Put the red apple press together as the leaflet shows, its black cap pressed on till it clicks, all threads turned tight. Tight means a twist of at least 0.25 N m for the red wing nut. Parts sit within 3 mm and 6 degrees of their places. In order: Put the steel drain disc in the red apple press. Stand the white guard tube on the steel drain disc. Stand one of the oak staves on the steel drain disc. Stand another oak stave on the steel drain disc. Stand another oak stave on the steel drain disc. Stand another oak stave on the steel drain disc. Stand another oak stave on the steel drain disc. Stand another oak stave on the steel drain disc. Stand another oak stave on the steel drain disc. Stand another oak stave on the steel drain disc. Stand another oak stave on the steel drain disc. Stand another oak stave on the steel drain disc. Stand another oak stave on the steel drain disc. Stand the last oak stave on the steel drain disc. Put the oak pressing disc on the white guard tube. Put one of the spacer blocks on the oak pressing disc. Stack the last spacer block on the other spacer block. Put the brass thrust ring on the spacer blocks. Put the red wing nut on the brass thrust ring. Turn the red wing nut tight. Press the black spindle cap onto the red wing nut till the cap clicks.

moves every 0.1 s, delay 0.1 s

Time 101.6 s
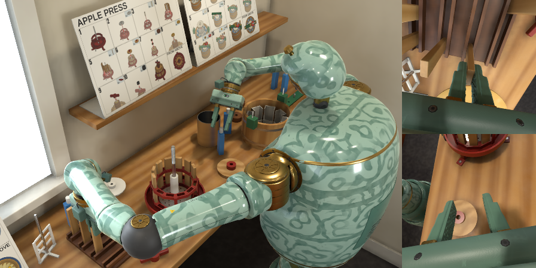C536 R520720555472575440409499541040e606678603 L430738453501600500577499436009e474676396

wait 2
L500485500
L502471501
L509465507500497500500
L517468515499494500500
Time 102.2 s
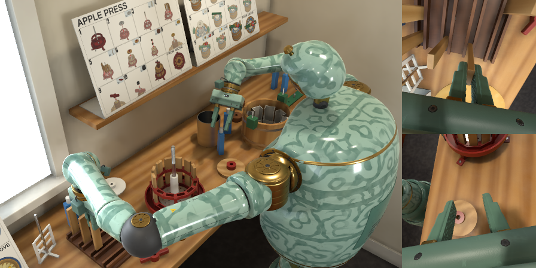C536 R520720555472575440409499541040e606678603 L430731453501600500577499437009e474674395

L528468526499490500500
L537467534500488500500
L546469537500488499500
L550472536500488499500
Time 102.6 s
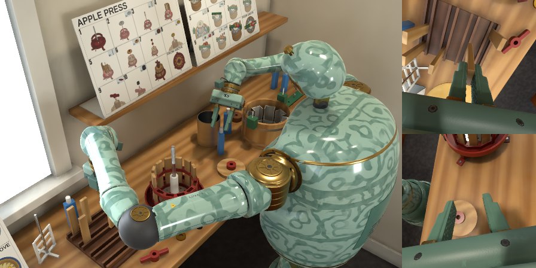C536 R520720555473575440409499541040e606678603 L442717464500600499586500449009e473671398

L553476535500489499500
L556478534500489499500
L558480533500490499500
L559481533500490500500
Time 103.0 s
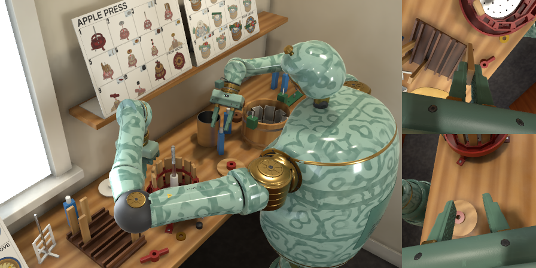C536 R520720555473575440409499541040e606678603 L467706480500600499594500465009e468667410

L558481532500490499500
L558481532500490499500
L553484529500491499500
L547488525500493499500
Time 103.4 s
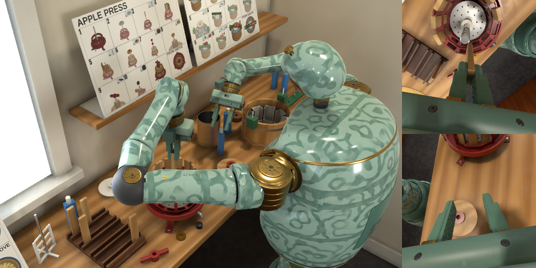C536 R520720555473575440409499541040e606678603 L488700491499600498597500477009e466665423

L533500518501495499500
L520512511501497499500
L509523505
L504525501
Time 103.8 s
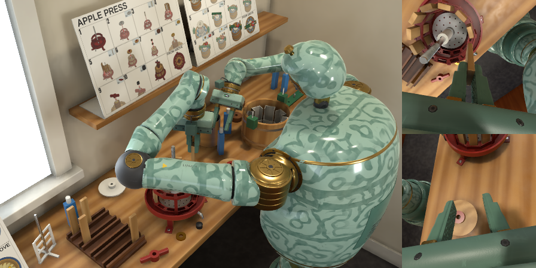C536 R520720555472575440409499541040e606678603 L500703498500600499599500483009e465667438

L501517500500500500500
hold
hold
L501499499
hold
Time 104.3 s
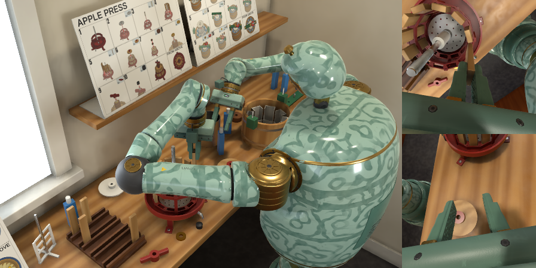C536 R520720555472575440409499541040e606678603 L500707498500600499599500483009e465670438

hold
L500504500
L500508499
L500510499
L500508500
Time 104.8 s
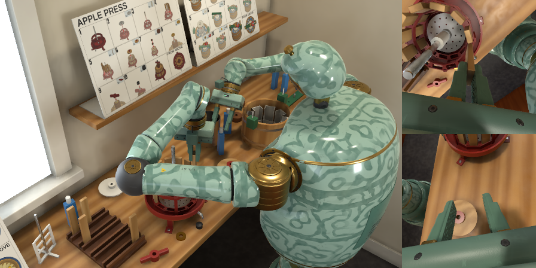C536 R520720555472575440409499541040e606678603 L500709498500600498599500483009e465671437

L500505500
hold
hold
hold
L500514500
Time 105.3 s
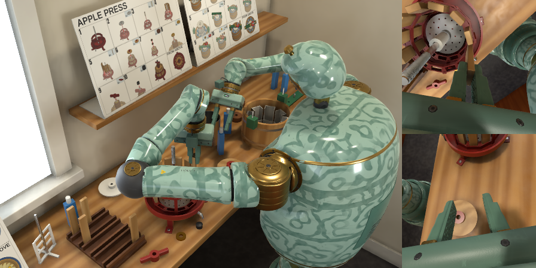C536 R520720555472575440409499541040e606678603 L500711498500600499599499483009e465673437

L500529500
L500534499
L500529499
L500523500
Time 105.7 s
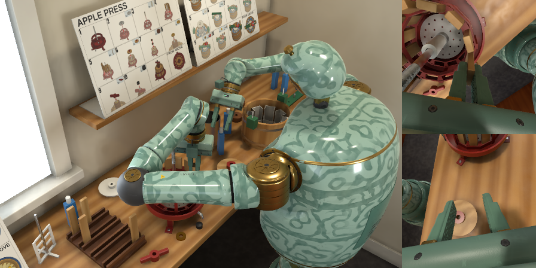C536 R520720555472575440409499541040e606678603 L500722498500600498599499483009e465678436

L500519500
L500511500
hold
hold
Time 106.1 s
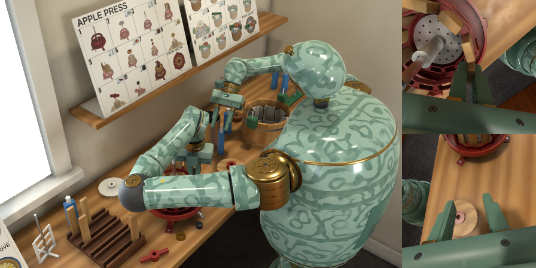C536 R520720555472575440409499541040e606678603 L500729498500600499599499483009e465683435

L500500500500500500519
hold
hold
hold
hold
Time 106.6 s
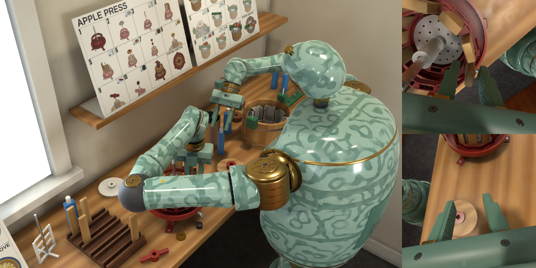C536 R520720555472575440409499541040e606678603 L500729498500600499599499483028e465683435

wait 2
L500486500e499496502
L500473499
L496471497
L490477493500502500500
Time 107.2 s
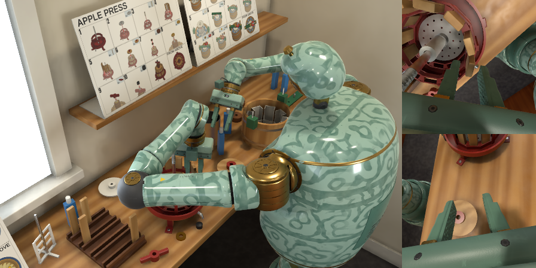C536 R520720555472575440409499541040e606678603 L500722498500600499599499483028e465681436

L477487485500505500500
L464494478500508500500
L454497471500509500500
L449497467500511500500
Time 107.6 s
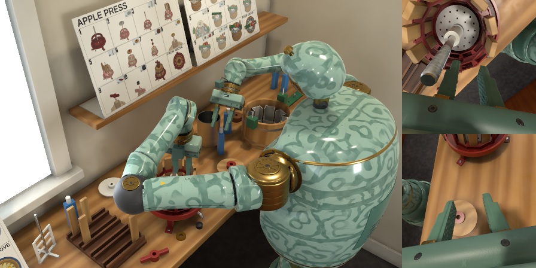C536 R520720555472575440409499541040e606678603 L489717491500600499597499475028e465675426

L446498467500511500500
L445499469500511500500
L443501471500511501500
L441503473500511501500
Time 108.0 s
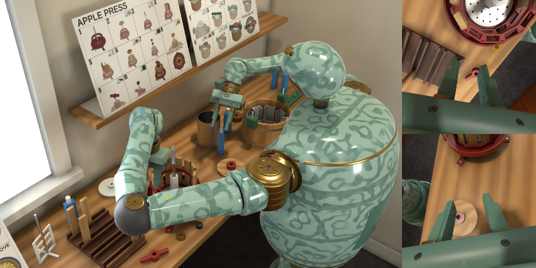C536 R520720555472575440409499541040e606678603 L466716478501600500592498460028e469672408

L441506476499510501500
L440507479500510501500
L440508481500510501500
L442509481500509501500
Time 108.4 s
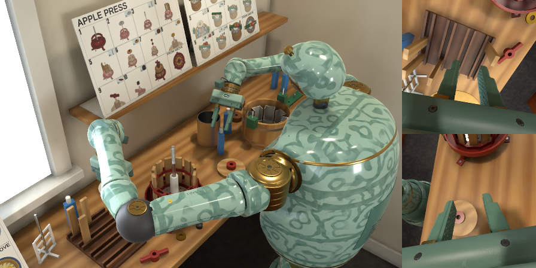C536 R520720555472575440409499541040e606678603 L441719469502600500585498447028e471671402

L448510483500508501500
L457512486500507501500
L472517492499505502500
L486521497
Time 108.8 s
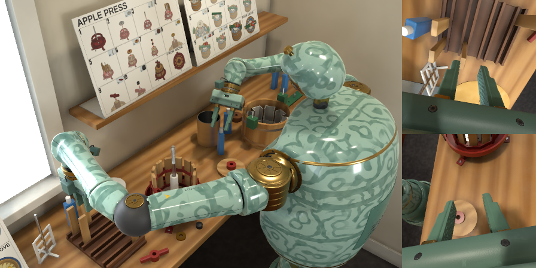C536 R520720555472575440409499541040e606678603 L421724462502600500578499438028e469671407

L495515499
hold
L500500500
hold
hold
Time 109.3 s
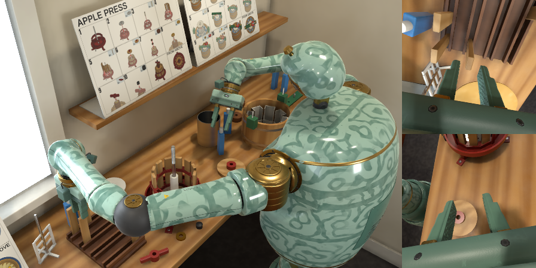C536 R520720555472575440409499541040e606678603 L419729461501600499578499437028e468673408

L501509501
L501518501
L501522500500501499500
L501520500
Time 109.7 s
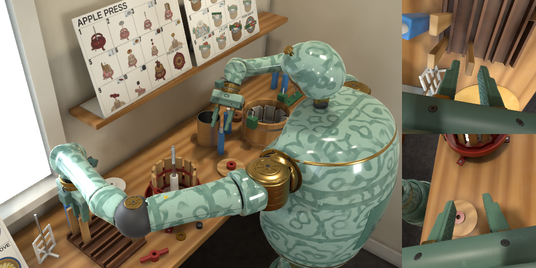C536 R520720555472575440409499541040e606678603 L419734462501600499578499437028e468675409

L501513500
hold
hold
hold
hold
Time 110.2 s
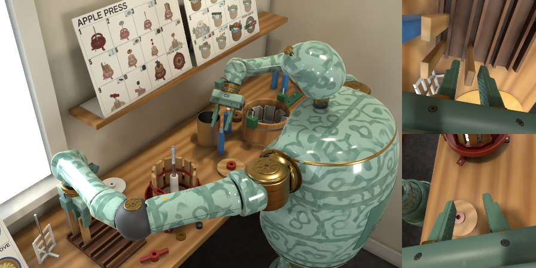C536 R520720555472575440409499541040e606678603 L419738462501600499577498436028e468677409

L501499499501500501472
hold
L500499500500500500500
hold
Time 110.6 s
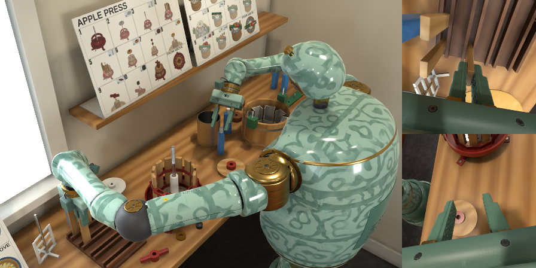C536 R520720555472575440409499541040e606678603 L419738462501600500577500436009e469677408

hold
hold
L501500499
hold
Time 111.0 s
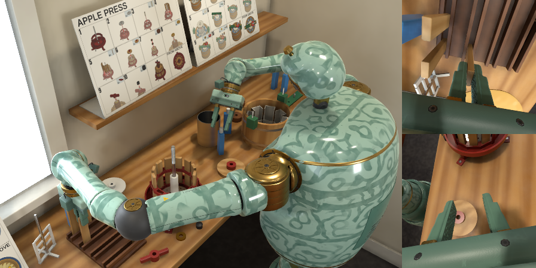C536 R520720555472575440409499541040e606678603 L419738462501600500577499436009e468677409

hold
L500487500
L502474500
L508470503
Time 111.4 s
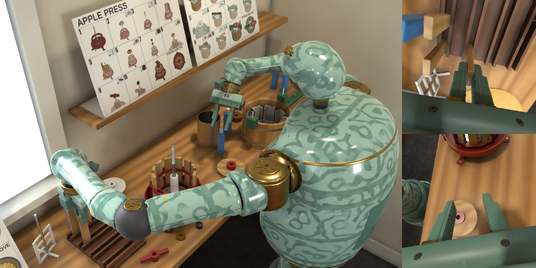C536 R520720555472575440409499541040e606678603 L419735462501600500577499436009e468676409

L517474506
L530477511
L542478516
L551478519
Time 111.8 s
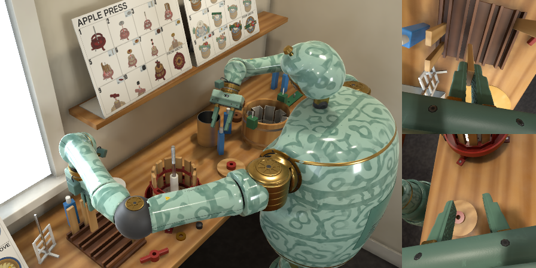C536 R520720555473575440409499541040e606678603 L428724465500600500577500436009e469672406

L554477520
L556476521
L556476521
L555477521
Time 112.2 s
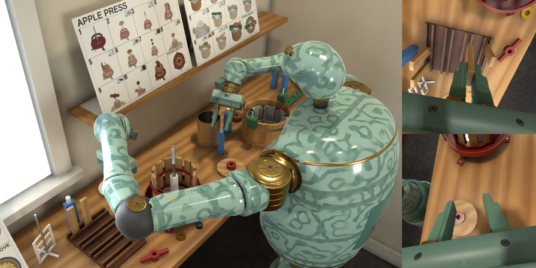C536 R520720555473575440409499541040e606678603 L450715473500600499577500436009e470670404

L556477521
L556477521
L556476521
L556476521
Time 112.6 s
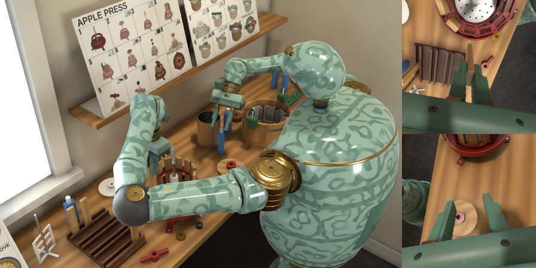C536 R520720555473575440409499541040e606678603 L472705482500600499577500436009e468666409

L553477520
L546482517
L537490513
L523504508
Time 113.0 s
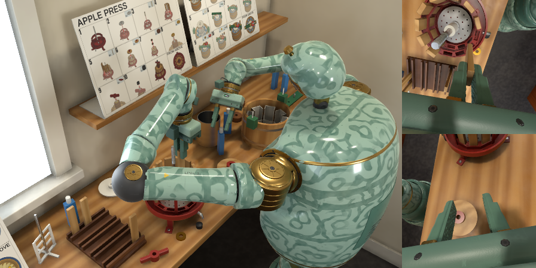C536 R520720555472575440409499541040e606678603 L494697489499600499577500436009e466662426

L511518504
L503526501
L501524500
L501515500
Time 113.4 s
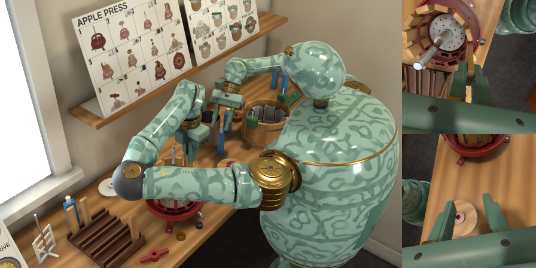C536 R520720555472575440409499541040e606678603 L497704490500600499577499436009e465665428

L501505500
hold
hold
L500503499
L500508499e500508500
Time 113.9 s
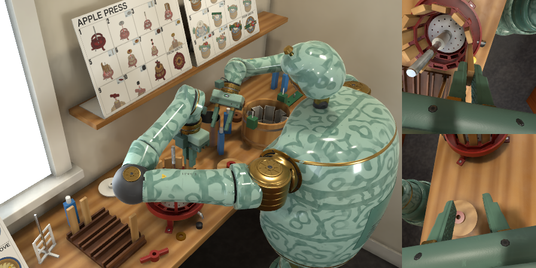C536 R520720555472575440409499541040e606678603 L497707491500600499577499436009e465668427

L500511499
L500510499
L500506499
hold
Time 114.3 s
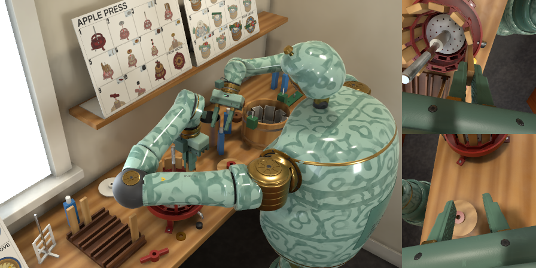C536 R520720555472575440409499541040e606678603 L497711490500600499577499436009e465671426

hold
hold
L500514500
L500528500
L500534500
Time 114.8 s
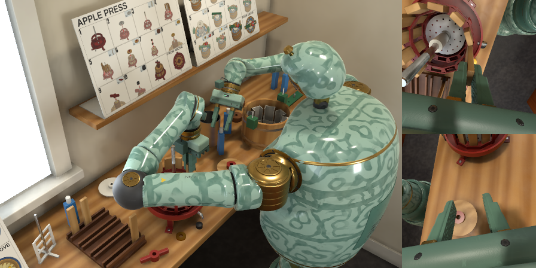C536 R520719555472575440409499541040e606678603 L497713490501600499577499436009e465672426

L500530500
L500524499
L500518500
L500510500
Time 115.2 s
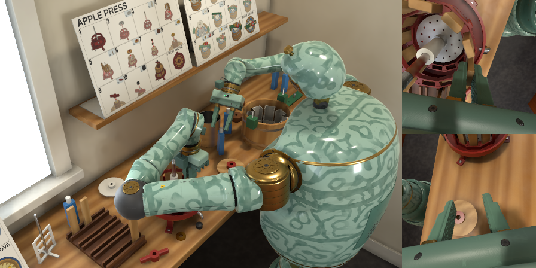C536 R520720555472575440409499541040e606678603 L497726490501600499577499436009e465679425

hold
hold
L500501500500500500519
hold
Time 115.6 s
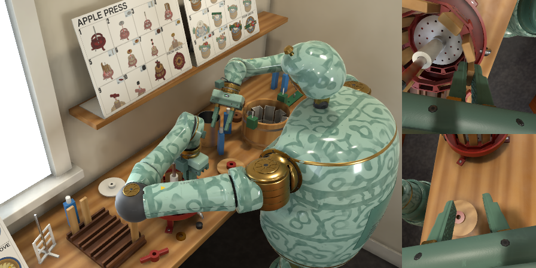C536 R520720555472575440409499541040e606678603 L497728490501600499577499436009e465680425

hold
hold
hold
hold
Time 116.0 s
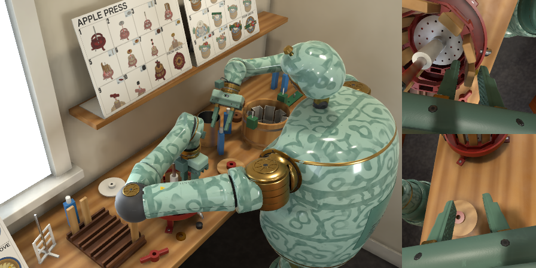C536 R520720555472575440409499541040e606678603 L497729490501600499577499436028e465681425

hold
L500486499
L500473499
L496471498
L488479497
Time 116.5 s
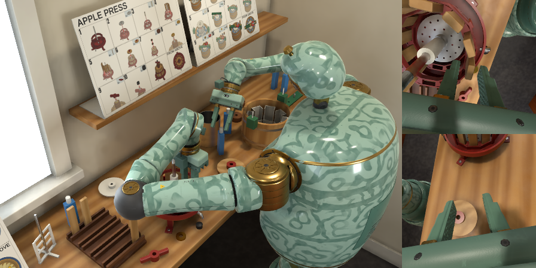C536 R520720555472575440409499541040e606678603 L496724490501600500577499436028e465678425

L473490494
L458498490
L447502487
L440502486
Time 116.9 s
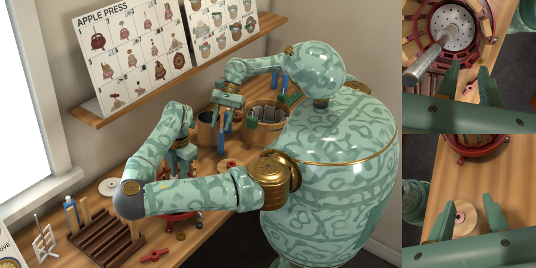C536 R520720555472575440409499541040e606678603 L486718488501600499577499436028e466673419

L438503485
L437503485
L437503485
L437503485
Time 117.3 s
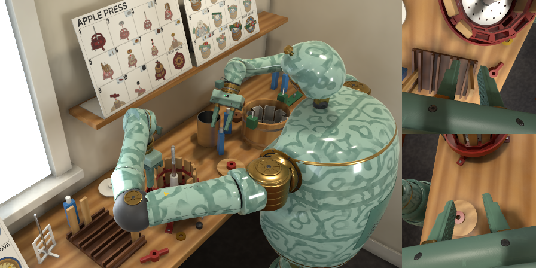C536 R520720555472575440409499541040e606678603 L458720482502600499577498436028e468672410

L437503485
L437503485
L437503485
L439504486
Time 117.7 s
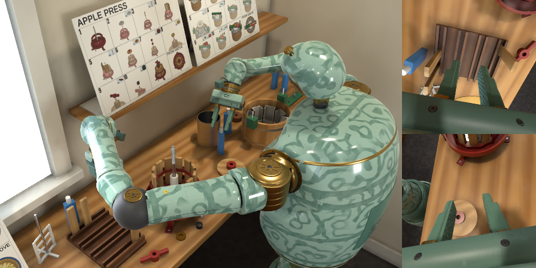C536 R520720555472575440409499541040e606678603 L435721476502600500577498436028e467671412

L445504487
L456507490
L472514494
L485520497
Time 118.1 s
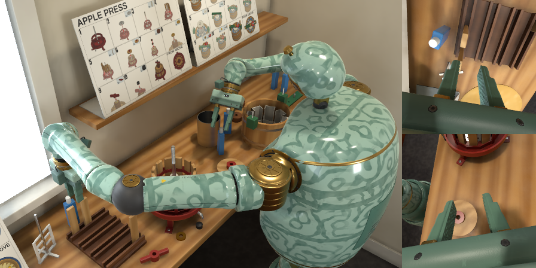C536 R520720555472575440409499541040e606678603 L412723471502600500577498436028e465670422

L494514499
L498505500
hold
hold
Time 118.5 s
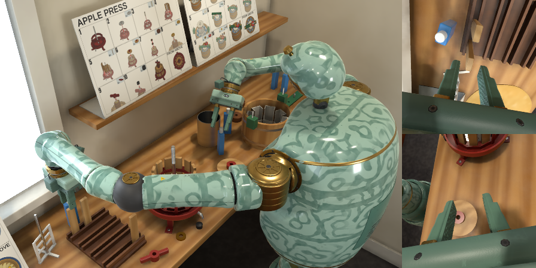C536 R520720555472575440409499541040e606678603 L408729471502600500577499436028e465673426

L501509499500499501500
L501518499
L501522499
L501520500
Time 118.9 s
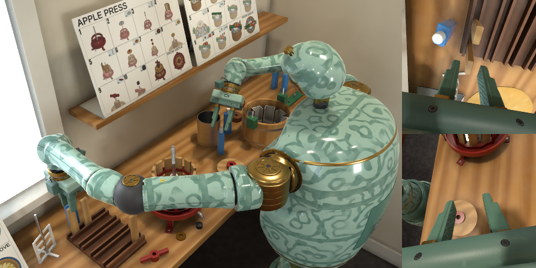C536 R520720555472575440409499541040e606678603 L408734470501600500578499437028e465676425

L501513500
hold
hold
hold
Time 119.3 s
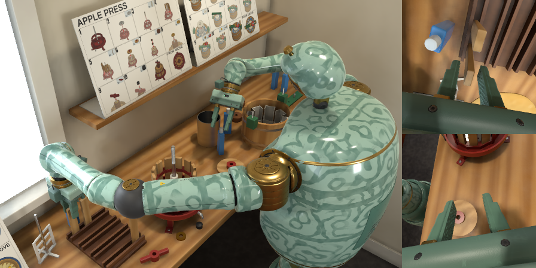C536 R520720555472575440409499541040e606678603 L409738470501600500578499437028e465677425

hold
L500499500500500500472
hold
hold
hold
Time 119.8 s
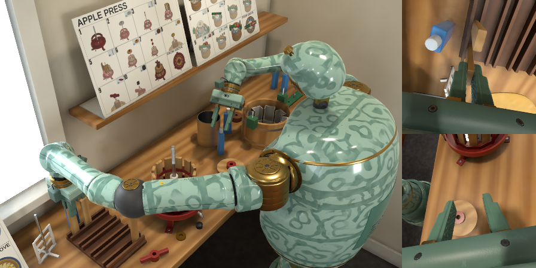C536 R520720555472575440409499541040e606678603 L409738470501600500578499437009e465677425

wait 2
L501486500
L503472500
L511467498500502500500
L523472497500504500500
L538474496500507500500
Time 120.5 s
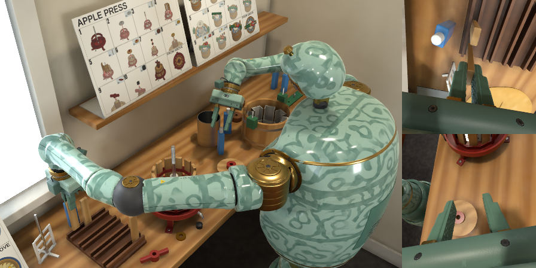C536 R520720555472575440409499541040e606678603 L410729470500600500577500436009e465673423

L552474497500510499500
L560473501500511499500
L563474506500511499500
L563475512500512498500
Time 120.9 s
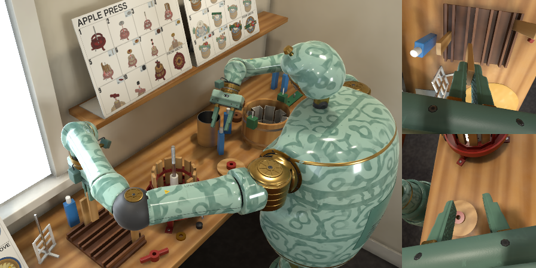C536 R520720555472575440409499541040e606678603 L429719469499600500568501427009e469669408

L562477516499512498500
L562477518499511499500e499495504
L563477519500511499500
L563477519500512499500
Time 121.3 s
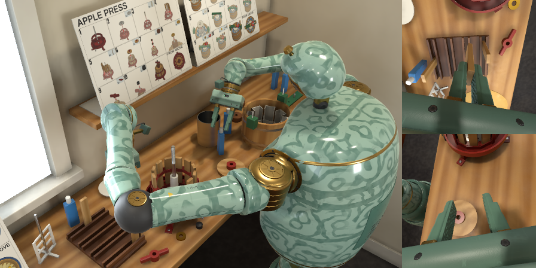C536 R520719555472575440409499541040e606678603 L458707476499600499554500416009e470665406

L561478519500512499500
L557480518500510499500
L550484515500509498500
L536497510500507498500
